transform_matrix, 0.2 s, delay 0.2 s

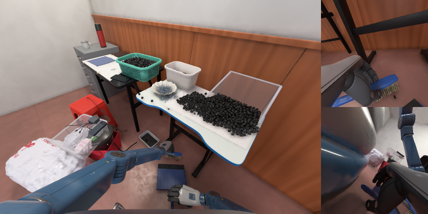R 378 -105 72, 14 51 -85, 15 84 52, 64, tips 21 26 177, 29 113 178, 6 110 178, -18 109 172, -39 112 155. L 752 -112 73, 1 -37 -93, -98 16 -7, 30, tips 21 -37 177, 30 -88 178, 5 -88 178, -18 -87 173, -39 -86 155. Head 0 40. Camera 140 -2 1160, 76 0 -65, 0 -100 0
right matrix: -0.979 0.152 0.139 0.378 0.202 0.838 0.507 -0.105 -0.040 0.524 -0.851 0.072; gripper: 0.064; thumb: 0.021 0.026 0.177; index: 0.029 0.113 0.178; middle: 0.006 0.110 0.178; ring: -0.018 0.109 0.172; little: -0.039 0.112 0.155
left matrix: -0.175 -0.985 0.006 0.752 -0.914 0.160 -0.373 -0.112 0.366 -0.070 -0.928 0.073; gripper: 0.030; thumb: 0.021 -0.037 0.177; index: 0.030 -0.088 0.178; middle: 0.005 -0.088 0.178; ring: -0.018 -0.087 0.173; little: -0.039 -0.086 0.155
head: 0.000 0.699

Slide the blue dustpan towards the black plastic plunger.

right matrix: -0.979 0.150 0.139 0.375 0.201 0.837 0.509 -0.117 -0.040 0.527 -0.849 0.101; gripper: 0.070; thumb: 0.022 0.021 0.176; index: 0.030 0.113 0.179; middle: 0.006 0.112 0.178; ring: -0.018 0.113 0.173; little: -0.039 0.115 0.155
left matrix: -0.172 -0.985 0.012 0.752 -0.916 0.156 -0.370 -0.112 0.362 -0.074 -0.929 0.064; gripper: 0.015; thumb: 0.020 -0.070 0.166; index: 0.029 -0.069 0.171; middle: 0.006 -0.080 0.175; ring: -0.017 -0.083 0.171; little: -0.040 -0.083 0.154
